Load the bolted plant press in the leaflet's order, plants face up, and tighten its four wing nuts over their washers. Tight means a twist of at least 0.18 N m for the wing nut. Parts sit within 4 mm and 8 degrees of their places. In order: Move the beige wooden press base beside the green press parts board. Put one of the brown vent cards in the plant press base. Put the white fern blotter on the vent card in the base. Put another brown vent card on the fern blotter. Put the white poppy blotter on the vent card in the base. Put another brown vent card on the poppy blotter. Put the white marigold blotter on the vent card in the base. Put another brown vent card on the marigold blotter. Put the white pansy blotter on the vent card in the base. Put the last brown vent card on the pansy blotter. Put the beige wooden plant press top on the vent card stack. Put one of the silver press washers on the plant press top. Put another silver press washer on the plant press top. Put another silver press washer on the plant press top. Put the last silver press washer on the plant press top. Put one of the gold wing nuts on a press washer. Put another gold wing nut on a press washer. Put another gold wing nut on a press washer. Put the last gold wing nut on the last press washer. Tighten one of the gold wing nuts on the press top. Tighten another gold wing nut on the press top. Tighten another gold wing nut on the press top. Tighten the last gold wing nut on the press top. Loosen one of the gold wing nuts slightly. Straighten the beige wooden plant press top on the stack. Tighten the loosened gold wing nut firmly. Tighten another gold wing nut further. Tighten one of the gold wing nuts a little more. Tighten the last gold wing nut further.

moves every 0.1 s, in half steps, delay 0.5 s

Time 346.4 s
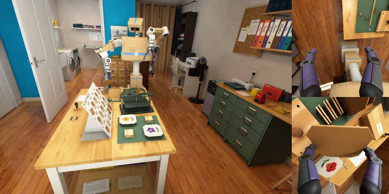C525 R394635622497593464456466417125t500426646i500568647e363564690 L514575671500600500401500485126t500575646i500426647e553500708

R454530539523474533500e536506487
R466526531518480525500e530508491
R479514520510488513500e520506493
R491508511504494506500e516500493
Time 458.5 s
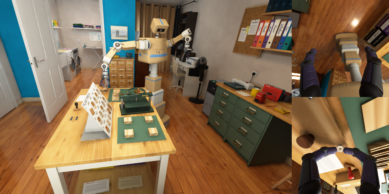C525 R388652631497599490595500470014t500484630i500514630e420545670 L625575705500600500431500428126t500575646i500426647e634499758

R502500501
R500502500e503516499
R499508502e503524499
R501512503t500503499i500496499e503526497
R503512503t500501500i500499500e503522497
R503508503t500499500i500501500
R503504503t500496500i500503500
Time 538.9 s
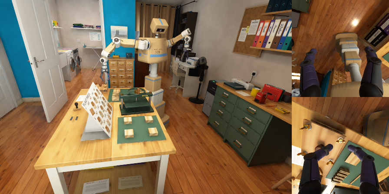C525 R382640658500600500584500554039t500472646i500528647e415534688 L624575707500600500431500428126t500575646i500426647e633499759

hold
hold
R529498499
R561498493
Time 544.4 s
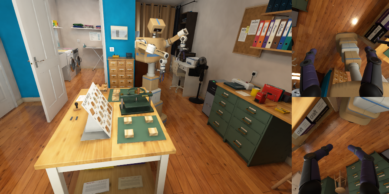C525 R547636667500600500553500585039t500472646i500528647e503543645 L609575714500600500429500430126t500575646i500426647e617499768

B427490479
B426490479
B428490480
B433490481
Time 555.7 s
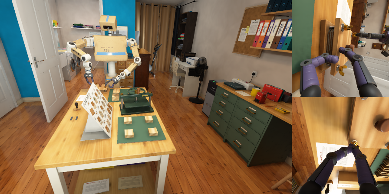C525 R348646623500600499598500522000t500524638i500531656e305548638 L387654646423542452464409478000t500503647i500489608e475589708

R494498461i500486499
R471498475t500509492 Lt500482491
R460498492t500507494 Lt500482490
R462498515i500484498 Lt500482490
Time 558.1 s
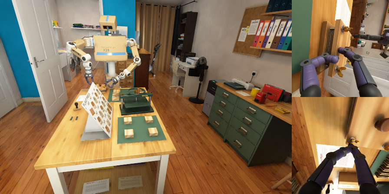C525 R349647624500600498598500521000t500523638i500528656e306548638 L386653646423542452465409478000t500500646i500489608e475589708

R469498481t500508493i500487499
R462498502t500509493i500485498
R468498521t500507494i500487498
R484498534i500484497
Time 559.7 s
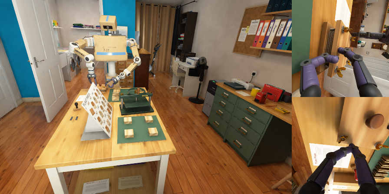C525 R355647622500600500597500522000t500525637i500532657e313549637 L386653646423542452465409478000t500500646i500489608e475589708

Rt500507493
R501498503t500506494i500486500
Rt500506494
Rt500506495i500483498
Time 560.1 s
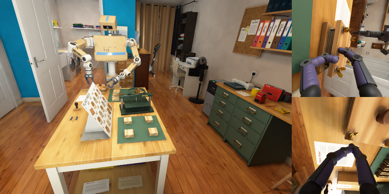C525 R349647621500600500597500523000t500525637i500532656e306548638 L386653646423542452465409478000t500500646i500489608e475589708

Rt500507494i500484498
Rt500508493
Ri500487499
Rt500509493i500484498
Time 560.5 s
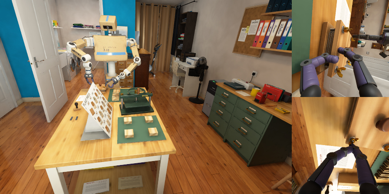C525 R348647623500600500597500522000t500525637i500533656e306548638 L386653646423542452465409478000t500500646i500489608e475589708

Rt500506494i500487499 Lt500480489
Rt500508493i500486499
Rt500507494i500483498
R499492502t500508493i500486498
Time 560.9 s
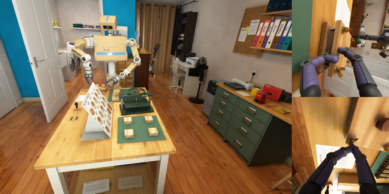C525 R348647623500600500597500522000t500525637i500532656e306549638 L386653646423542452465409478000t500500646i500489608e475589708

R501480503t500506495
R510470502t500508493i500487499
R527468502t500507494 Lt500481489
R544470503t500506494
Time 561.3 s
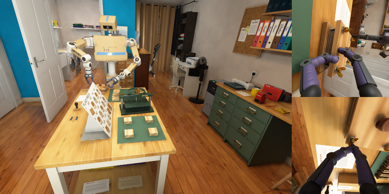C525 R348647623500600500597500522000t500525637i500532656e306548638 L386653646423542452465409478000t500500646i500489608e475589708

R552478506t500506495
R548484504t500507494
R531492504
R512496503t500506495i500482497
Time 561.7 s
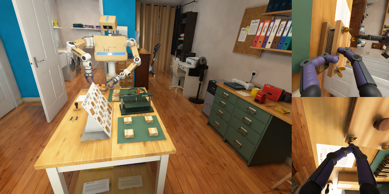C525 R349644623500600500597500523000t500526637i500532656e305547638 L386653646423542452465409478000t500500646i500489608e475589708

Ri500485498 Lt500481488
Rt500507494i500486499
Rt500508493i500487499
Rt500506495i500487500
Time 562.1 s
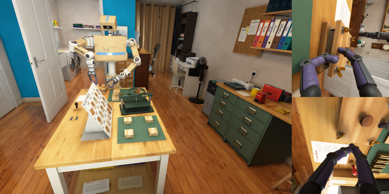C525 R358640624500600500597500522000t500526637i500533656e313545637 L386653646423542452465409478000t500500646i500489608e475589708

Ri500486499
Ri500482498
Ri500486499
Rt500507494i500486499
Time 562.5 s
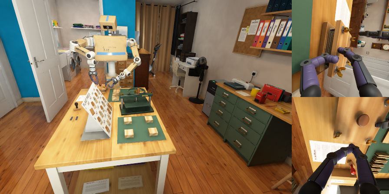C525 R360640624500600500597500523000t500526637i500533656e314545637 L386653646423542452465409478000t500500646i500489608e475589708

Rt500508493 Lt500482488
Rt500506494i500483498
Rt500508493i500486499
Rt500509491
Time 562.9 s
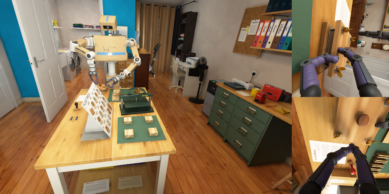C525 R360640624500600500597500523000t500525637i500532656e314545637 L386653646423542452465409478000t500500646i500489608e475589708

Rt500507494
Rt500508494i500482497
Rt500506496i500486498
Rt500508493i500486498 Lt500481489
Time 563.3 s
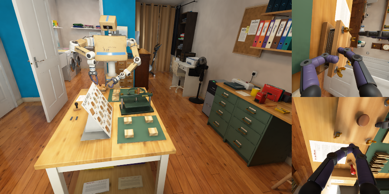C525 R360640624500600500597500523000t500525637i500532656e314545637 L386653646423542452465409478000t500500646i500489608e475589708

Rt500507493i500486499
Rt500505495
Rt500505495i500486500
hold
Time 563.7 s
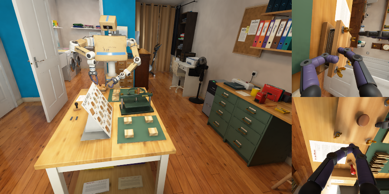C525 R360640624500600500597500523000t500526637i500532656e314545637 L386653646423542452465409478000t500500646i500489608e475589708

Ri500482498
Ri500486499 Lt500481489
Rt500508493i500483498
Rt500510491i500487499
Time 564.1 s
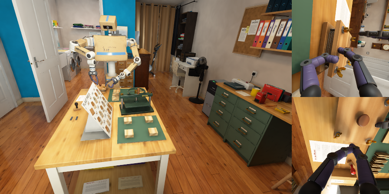C525 R360640624500600500597500523000t500526636i500533656e314545637 L386653646423542452465409478000t500500646i500489608e475589708

Rt500507493i500486499
Ri500483498
Rt500506494i500486499
Rt500507494
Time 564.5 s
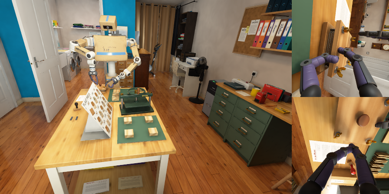C525 R360640624500600500597500523000t500525637i500532656e314545637 L386653646423542452465409478000t500500646i500489608e475589708

Ri500483497
Rt500508494i500486498
Rt500506495
Rt500507494i500487499
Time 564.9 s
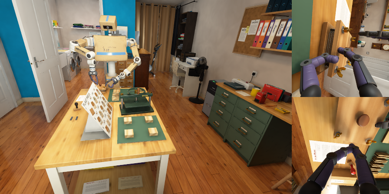C525 R360640624500600500597500523000t500525637i500532656e314545637 L386653646423542452465409478000t500500646i500489608e475589708

Ri500487500
Rt500508493
Rt500506495
Rt500507493i500485499 Lt500482490
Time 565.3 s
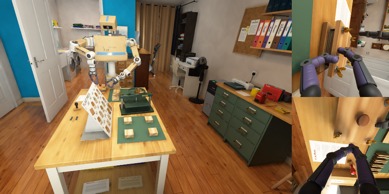C525 R360640624500600500597500523000t500526637i500532656e314545637 L386653646423542452465409478000t500500646i500489608e475589708

R489498500t500507494i500483498
R468500500i500485498
R455508499t500507494i500484497
R459522500t500508494i500483497e472506504
R474530500t500509491i500487499 Lt500481489
R488530502t500507493
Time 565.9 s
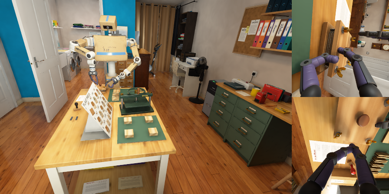C525 R360640624500600500597500523000t500525637i500533657e314545637 L387653646423542452465409478000t500500646i500489608e475589708

R497520501i500486500
Rt500505496 Lt500482489
Rt500507494i500481498
R501498503t500509492i500486499
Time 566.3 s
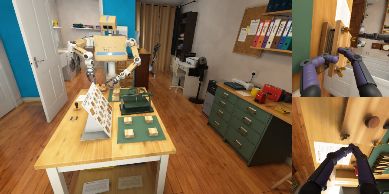C525 R352643624500600500597500523000t500526636i500532656e308547637 L386653646423542452465409478000t500500646i500489608e475590708

Rt500507494i500483497
Ri500486498
Rt500507494
Rt500506495
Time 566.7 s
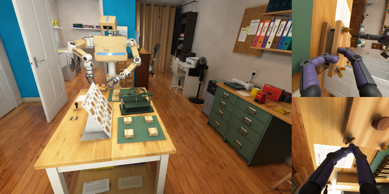C525 R351647623500600500597500523000t500526636i500533657e308548638 L386653646423542452465409478000t500500646i500489608e475589708

Rt500506495i500486499
Rt500507494
R491498501t500507493i500486500
R478498502t500505495
R471498508i500482498
R472498516i500483498
R480498527t500507494i500484498
R489498537i500483498
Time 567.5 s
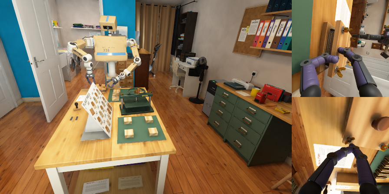C525 R351647623500600500597500523000t500526636i500533656e308548638 L386653646423542452465409478000t500500646i500489608e475589708

R497500533t500506495i500483498
Ri500482498 Lt500482488
Rt500508493i500481498
Ri500479498
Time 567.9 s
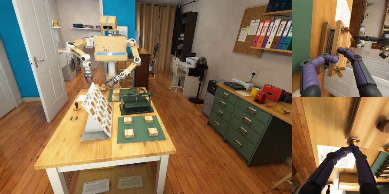C525 R346647624501600499598500522000t500525637i500533656e303548639 L386653646423542452465409478000t500500646i500489608e475589708

Rt500507493i500477498
R504498512t500508492i500475497
R504490512i500473496
R504480512t500511490i500471495
R520470510t500509492i500479498 Lt500481489
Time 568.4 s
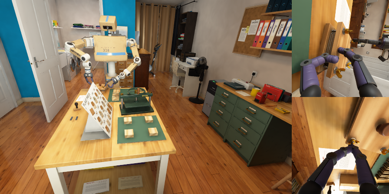C525 R345647628500600499598500521000t500524637i500530656e301548639 L386654646423542452465409478000t500500646i500489608e475590708

R537468509t500510491i500486500
R552474506t500511490i500489500
R552482504t500511491i500490500
R540488503t500513489i500487499 Lt500480488
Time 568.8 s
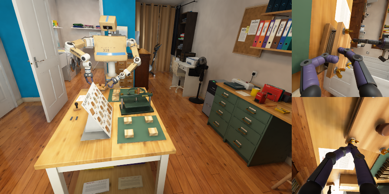C525 R345646628500600499598500521000t500522638i500529657e301548639 L386654646423542452465409478000t500501646i500489608e475590708

R520494504t500510492i500492500
Ri500490499
R501498503t500507494i500488499
Rt500509493i500489499
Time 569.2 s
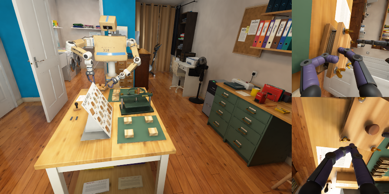C525 R351641630500600500597500522000t500522638i500534658e306546638 L386654646423542452465409478000t500501646i500489608e475590708

Rt500511491i500488498
Rt500507494 Lt500479488
Rt500507494i500487498
Ri500485498
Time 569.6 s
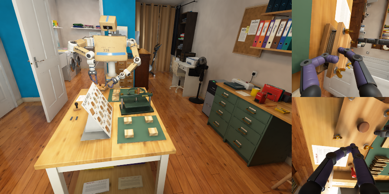C525 R356640630500600500597500522000t500524637i500536658e310546637 L386654646423542452465409478000t500501646i500489608e475590708

Rt500506496i500486498
Rt500505495i500489499
Rt500507493
Rt500505495i500489500
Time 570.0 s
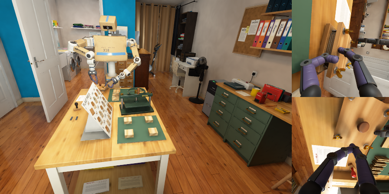C525 R356640630500600500597500523000t500526636i500533656e310546637 L386654646423542452465409478000t500500647i500489608e475590708

R503498503
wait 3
Ri500489499 L511508505
Rt500505496i500487498 L510496506
Ri500488499 L508488506
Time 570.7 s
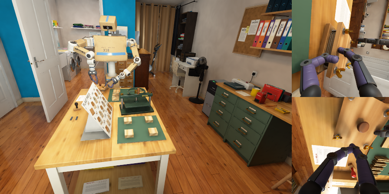C525 R357640630500600500597500523000t500526636i500534656e310546637 L386653646423542452465409478000t500500647i500489608e475590708

Ri500489499 L508486506
Rt500505495 L507492505t500489492
R501496503i500489500 Lt500494495
Lt500497497
Lt500499498
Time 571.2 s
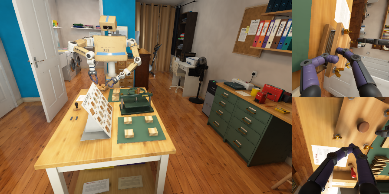C525 R357640630500600500597500523000t500526637i500533656e310546637 L386652646423543452464410477000t500494644i500489608e476589708

Lt500500499
Ri500489499 Lt500501500
Lt500502501
Ri500488498 Lt500503501
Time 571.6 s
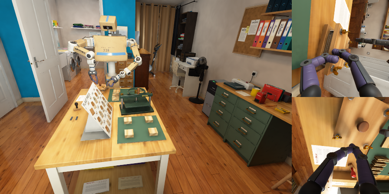C525 R357640630500600500597500523000t500525636i500533656e310546637 L387651646424544452463410477000t500486638i500489608e478588707

R497498503t500508494i500489499 L499498502t500504502
R476498495e484492502 L496496500501506498500t500508505
R455500488 L493494501502514494500t500509506
R448510485t500505496 L490492498505522489500
R455524488t500505495 L486492498505526487500
R474530494t500506495 L486492497505528487500
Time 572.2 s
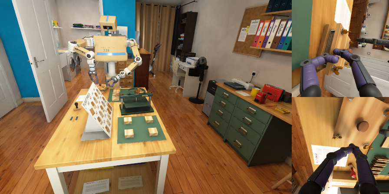C525 R357640630500600500597500523000t500526636i500533656e310546637 L387651646424544452463410476000t500490640i500489608e478588707

R491528501 L487496499505528487500
R500518504 L494504500504520491500t500501500
R501506503i500488499 L497512501502510494500
R501498503 L500516504
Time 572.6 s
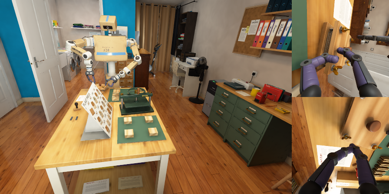C525 R349642627500600500597500523000t500527636i500534656e305545638 L385651646421549462456413479000t500499646i500489608e477584704

L500516504
L501510503
Rt500506494 Lt500498500
Ri500488500
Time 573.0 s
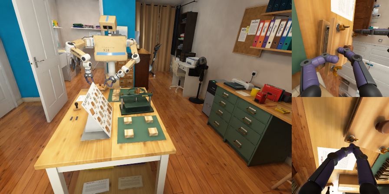C525 R346647626500600500597500523000t500527637i500534656e303548639 L383652646420555476447417484000t500500646i500489608e471578697

L498506504t500495499
hold
Rt500506495i500488499 Lt500493498
Lt500492497
